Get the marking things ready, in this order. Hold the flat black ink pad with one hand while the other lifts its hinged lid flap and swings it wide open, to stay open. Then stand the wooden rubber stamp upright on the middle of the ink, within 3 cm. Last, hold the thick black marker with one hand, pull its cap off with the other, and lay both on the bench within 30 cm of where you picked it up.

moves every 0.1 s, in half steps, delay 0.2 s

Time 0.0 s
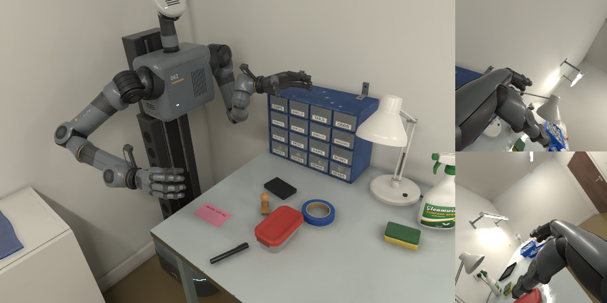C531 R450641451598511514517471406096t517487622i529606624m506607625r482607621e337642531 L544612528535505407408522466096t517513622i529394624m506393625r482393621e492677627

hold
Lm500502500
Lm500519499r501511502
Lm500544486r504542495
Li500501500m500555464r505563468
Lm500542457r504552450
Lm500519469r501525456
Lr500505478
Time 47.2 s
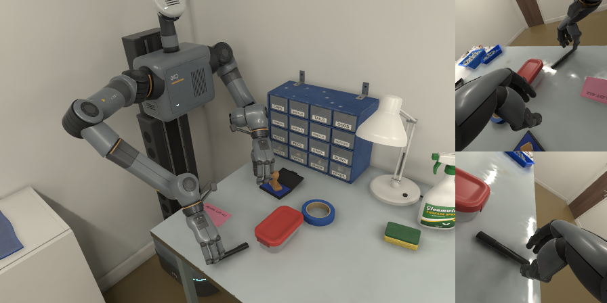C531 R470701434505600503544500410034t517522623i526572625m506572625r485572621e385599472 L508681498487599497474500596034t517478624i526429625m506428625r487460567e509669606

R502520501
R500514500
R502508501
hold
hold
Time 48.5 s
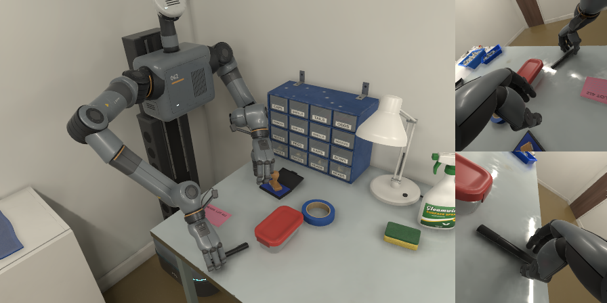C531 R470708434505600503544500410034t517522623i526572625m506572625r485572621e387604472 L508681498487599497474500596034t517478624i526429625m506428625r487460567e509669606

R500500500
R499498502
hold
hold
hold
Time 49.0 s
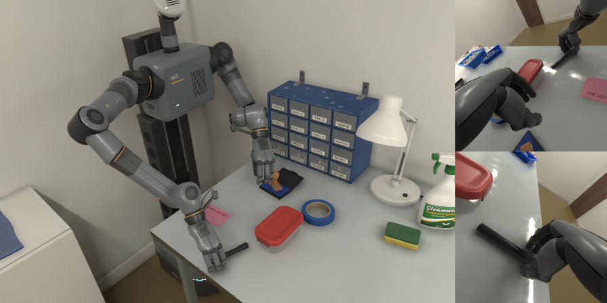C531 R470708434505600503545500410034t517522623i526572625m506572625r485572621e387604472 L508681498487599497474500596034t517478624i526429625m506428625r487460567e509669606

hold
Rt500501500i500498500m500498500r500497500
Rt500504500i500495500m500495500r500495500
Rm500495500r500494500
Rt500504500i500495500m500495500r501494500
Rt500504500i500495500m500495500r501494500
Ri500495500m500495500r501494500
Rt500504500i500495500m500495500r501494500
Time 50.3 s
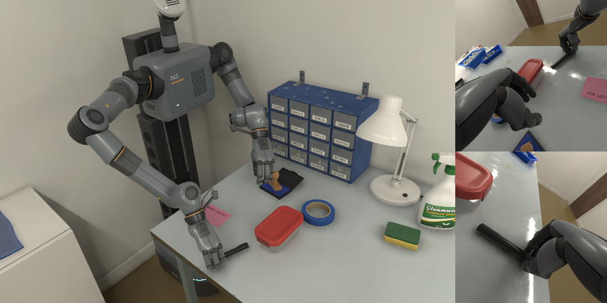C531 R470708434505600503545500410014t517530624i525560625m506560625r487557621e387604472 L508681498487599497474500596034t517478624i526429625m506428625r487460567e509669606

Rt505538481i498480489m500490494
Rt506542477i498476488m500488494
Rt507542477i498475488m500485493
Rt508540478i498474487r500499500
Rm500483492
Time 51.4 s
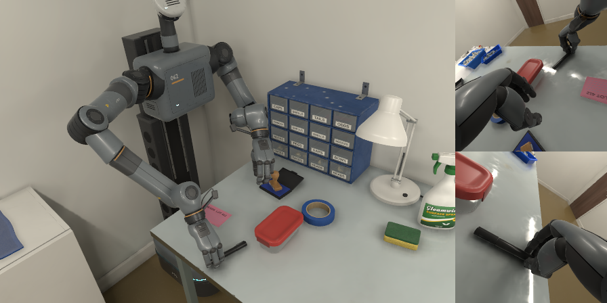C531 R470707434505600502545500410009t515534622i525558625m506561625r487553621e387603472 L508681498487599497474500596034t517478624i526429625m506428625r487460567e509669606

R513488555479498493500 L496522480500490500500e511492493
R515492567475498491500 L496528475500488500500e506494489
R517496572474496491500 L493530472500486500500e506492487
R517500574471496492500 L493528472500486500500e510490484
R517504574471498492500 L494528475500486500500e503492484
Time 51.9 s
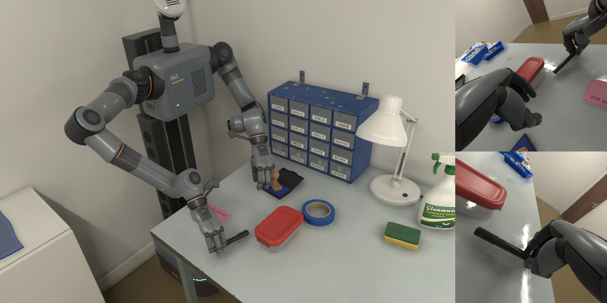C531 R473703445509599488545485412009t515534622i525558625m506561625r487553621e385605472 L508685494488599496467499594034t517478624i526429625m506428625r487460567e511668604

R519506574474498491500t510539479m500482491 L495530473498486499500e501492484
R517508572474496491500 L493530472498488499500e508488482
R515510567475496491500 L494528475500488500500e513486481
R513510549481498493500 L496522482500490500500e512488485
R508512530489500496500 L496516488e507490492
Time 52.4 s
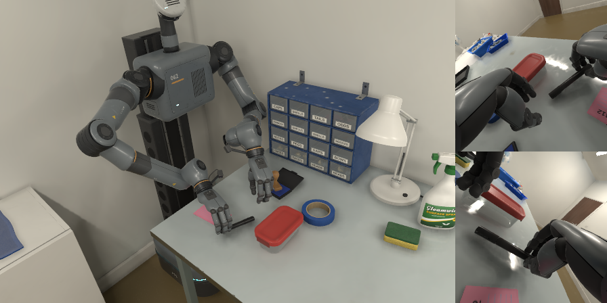C531 R478703463518591463545459421009t516534623i525559625m506560625r487553621e391617472 L506694486489599495455500589034t517478624i526429625m506428625r487460567e513665599

R504512514494500500500 L499508491498498499500e506494496
R502512501 L502510494
L505506493
R504504495502500501500
L502502494
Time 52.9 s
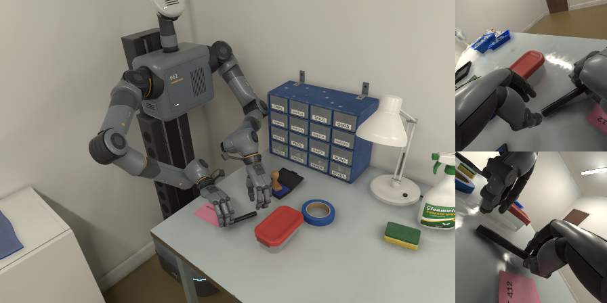C531 R480705471521586453544449426009t517534623i525559625m506560625r487553621e397625473 L504698484489599494451500587034t517478624i526428625m506428625r487460567e514663597

hold
hold
hold
R504506495
R507508492
hold
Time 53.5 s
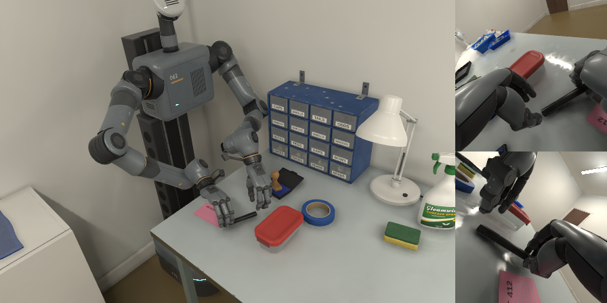C531 R480705471521586454544449426009t517534623i525559625m506560625r487553621e397624473 L504698484489599494451500587034t517478624i526428625m506428625r487460567e514663597

R506506496
hold
hold
hold
Le483510500
Le460522499
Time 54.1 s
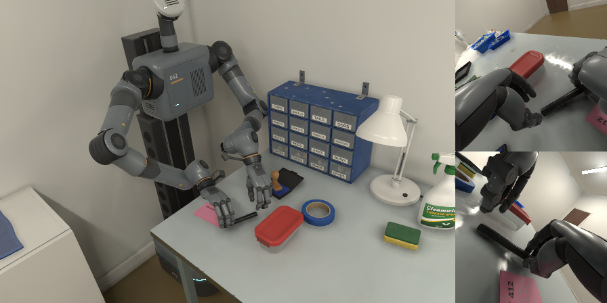C531 R480706471521586454544449426009t517534623i525559625m506559625r487553621e397625473 L504698484489599494451500587034t517478624i526428625m506428625r487460567e514663597

Le448526499
Le458518500
hold
hold
hold
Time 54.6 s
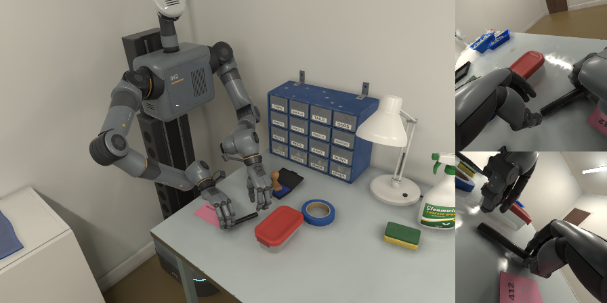C531 R480706470521586454544450426009t517534623i525559625m506559625r487553621e397625473 L504698483489599494451500587034t517478624i526428625m506428625r487460567e505668596

hold
hold
L486504497500502500500e508496496
L475512491500504500500e517490493
L477522492e521488495
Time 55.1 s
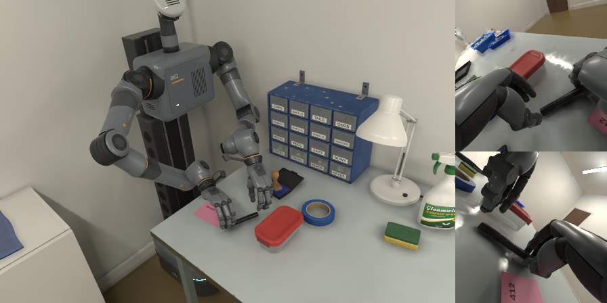C531 R481706471521586454545450426009t517534623i525559625m506559625r487553621e397625473 L504698483489599494451500587034t517478624i526428625m506428625r487460567e505668597

L483528494500502500500e522488497
L490528499e519490500
L498524499e515494501
L500520500e512494502
L500516500e511494500
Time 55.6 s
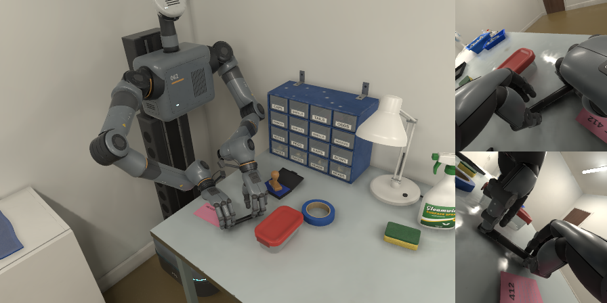C531 R480706470521586454544450426009t517534623i525559625m506559625r487553621e397625473 L500704482489599494453500588034t517478624i526428625m506428625r487460567e510665596

Le508496501
hold
hold
hold
L500502500
L500508500
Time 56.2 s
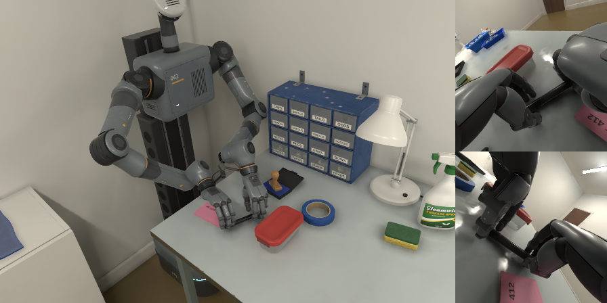C531 R480706470521586454544450426009t517534623i525559625m506559625r487553621e397625473 L500707482489599494453500588034t517478624i526428625m506428625r487460567e512664596

L500510500
L500510500
L500510500
L500500500
Rt507539479i498473487m500483490
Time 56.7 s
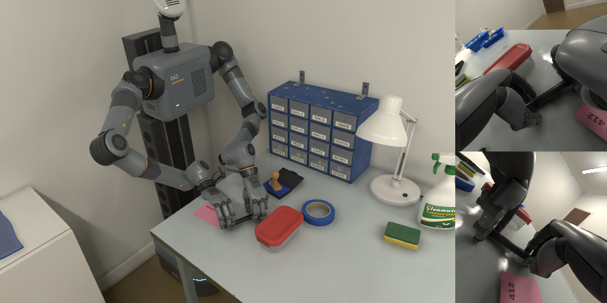C531 R480706470521586454544450426009t517534623i525559625m506559625r487553621e397625473 L500709482489599494453500588033t517478624i526428625m506428624r487460567e512664596

hold
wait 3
Lt500499500i500502500
Lt500494500i499506500m500505500
Li499506500
Lt500495500i499507500m500505500
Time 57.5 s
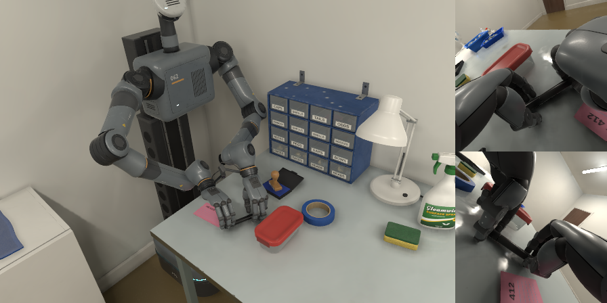C531 R480706470521586454544450426009t517534623i525559625m506559625r487553621e397625473 L500709482489599494453500588033t517478624i526429625m506428625r487460567e512664596

L499500502t500496500i499507500m500505500
Lt500496500i500502499m500505500
Lt500496500i500500499m500505500
Lt500496500m500505500
Lt500499500i500503500m500501500
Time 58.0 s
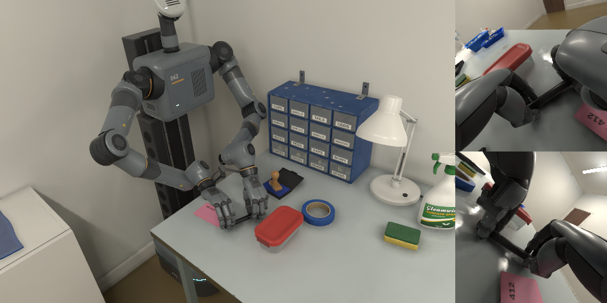C531 R480706470521586454544450426009t517534623i525558625m506559625r487553621e397625473 L500709482489599494452500588018t517470624i525436625m506436625r487460567e512664596

Lt502482494i499511497m500509496r500500498
Lt504467484i498519493m500516491r500500497
Lt506459477i498523490m500521488
Lt506461479r500500497
Lt505467483i498521491m500520490r500500497
Lt506469484
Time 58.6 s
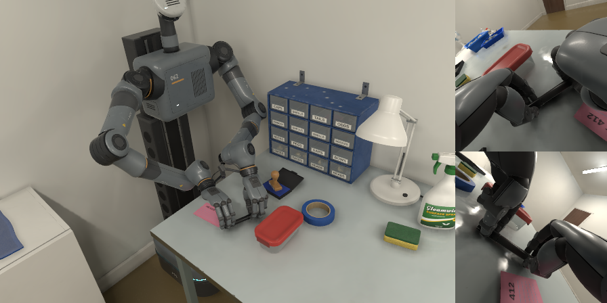C531 R480706470521586454544449426009t517533623i524558625m506559624r487553621e397625473 L500708482489599494453500588008t516463621i525439624m506439624r487459564e512664596

Lr500500497
hold
hold
R498498499 L502504501t506467483r500499498
R497494497 L504502501
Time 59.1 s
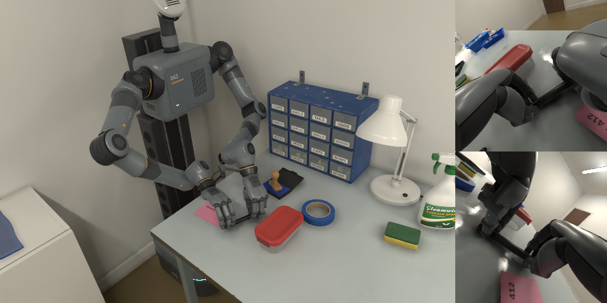C531 R480706470521586454544450426009t517533623i524558625m506559624r487553621e397625473 L500708482489599494453500588007t516464622i525440624m506440624r487459559e512664596

R490492492 L503500503
R481492489 L503500503r500499499
R470494483 L507500505
R460496475 Le514492503
R464494481 L503504503t505469483i499516494m500518491
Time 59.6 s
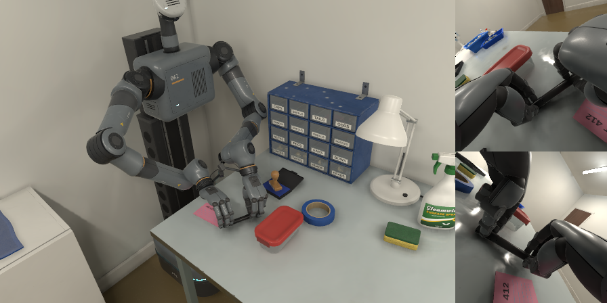C531 R478705469521586454545450426009t517533623i524558625m506559624r487553621e395623473 L500707482489599494453500588001t518460621i524443623m506441623r487458558e512664596

R466496482 Le517490500
R473498480 L508510501t505476487m500510496
R511504500 L506504496500500500500i499516493
Lt504478488i499516493
Lt505476487i499517493m500510495
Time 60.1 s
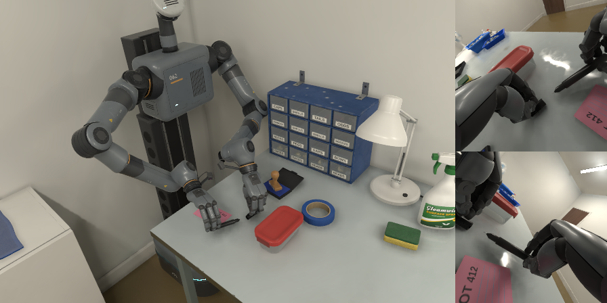C531 R468703465521586454544449426009t517533623i524558625m506559624r487553621e386618473 L500706483489599494453501588000t517453619i524446623m506450620r487458557e514663596

R502506494 L506506496t505475486m500510495
Lt505474485i499518492m500511494
L506504496t505473484i498519492m500512494
Lt506472483i498519491m500512493e489506502
Lt505471482m500512493
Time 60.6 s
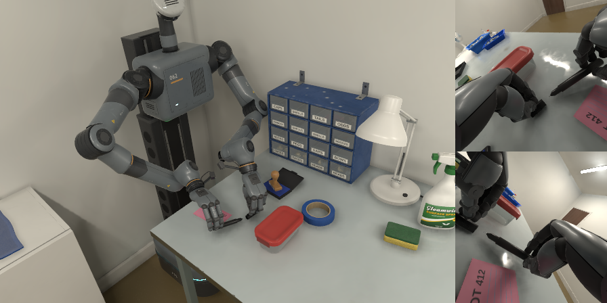C531 R471703466521586454544449426009t517533623i524558625m506559624r487553621e388619473 L500706483489599493453501588000t517453620i524446624m506451621r487458557e514663596

R504502499 L504506499t505471480i498519490m500513492e482512504
hold
R502500501 L501504503t505471479m500512492r500499499e484512503
Li499518491
Lt505473480m500511493
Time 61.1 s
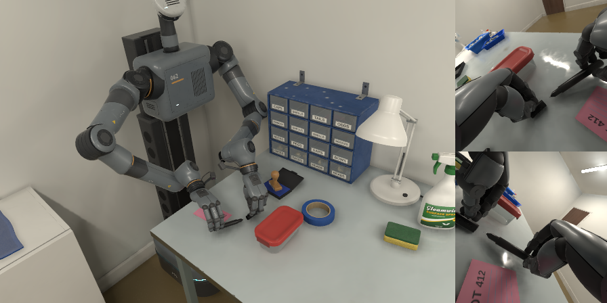C531 R471704466521586454544450426009t517533623i524558625m506559624r487553621e388619473 L500706482489599493453501588000t516453619i524447624m506451621r487458557e513663596

L500500500t505472480m500512493
Li499519491e483510500
Lt506471481i498519490e465518503
Lt500511504i500497501m500494504r500503507e463518502
Lt500507504i500500501m500497504r501503510
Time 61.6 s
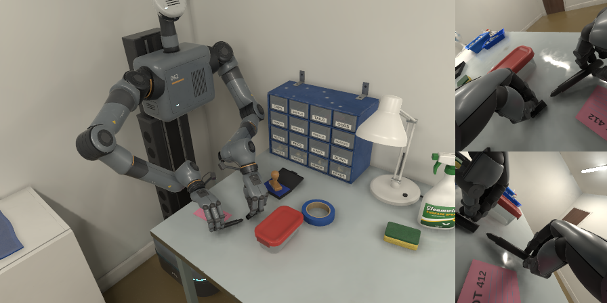C531 R472704466521586454545450426009t517533623i524558625m506559624r487553621e388620473 L500706482489599494453500588000t516453618i524447624m506452621r486457556e509666596

Lt500505504i500501501
hold
R500500500
Lt501495498i499508497m500505497
R499500496 Lt502487494i499512495m500509495r500500499
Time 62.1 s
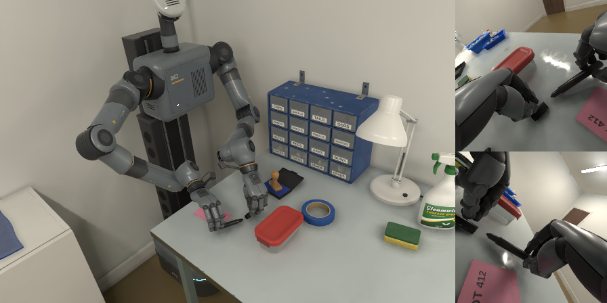C531 R472704466521586454545450426009t517533623i524558625m506559624r487553621e388619473 L500705482489599493453501588000t517457622i524446625m506448625r487460566e505668596

R498500480 L499502502499498497500t501492497i499508497m500505497
R499498461 L497498503495496496500t500502500i500499499m500497500r500499500e507500509
R498498446 L497494503492494493500t500509501i501494500m500491501r500500501
R496498439 L496490505490492492500t500509501e511498510
R495496441504500501500 L493484508492492493500e514498509
